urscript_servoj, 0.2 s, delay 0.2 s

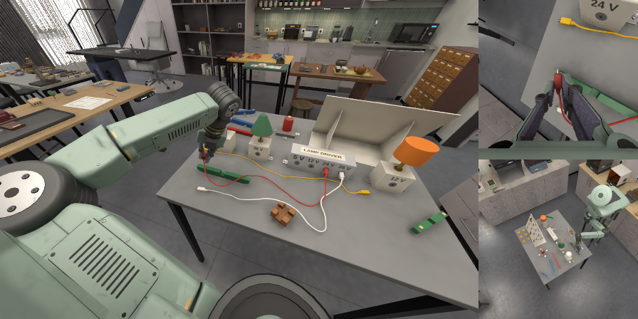R joints -95 108 77 114 92 100 -47, 587 336 98, 4 41 -91, 48 -81 -34, 13. Torso joints 567. Base. Camera 232 34 483, 67 31 -67, 41 -91 0
servoj([-1.6508, 1.8896, 1.3454, 1.9927, 1.6012, 1.7509, -0.8267])
rq_move(227)
set_torso([0.567])
set_base([0.000, 0.000, 0.0000])

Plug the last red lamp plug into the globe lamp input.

servoj([-1.6150, 1.8545, 1.4010, 2.0106, 1.7282, 1.6312, -0.5648])
rq_move(255)
